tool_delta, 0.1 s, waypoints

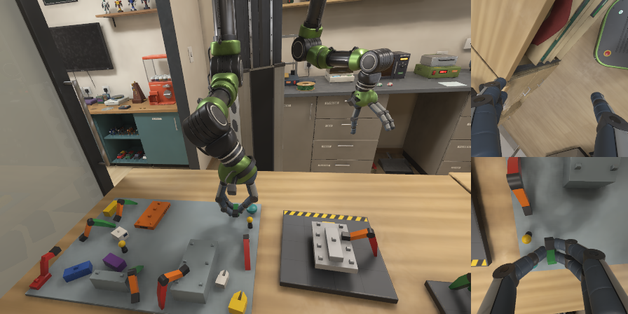R -30 403 457, -10 99 1, -99 -10 7, 6, tips 0 -11 144, 12 13 146, -12 12 146. L 473 364 803, 19 91 -38, -40 42 81, 126, tips 0 75 145, 12 -74 147, -12 -74 147. Base. Camera 1312, -4 48 87, 100 8 0

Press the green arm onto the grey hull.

R500501494500500500494t500531479i500473485m500474485 L500500500 B500501500
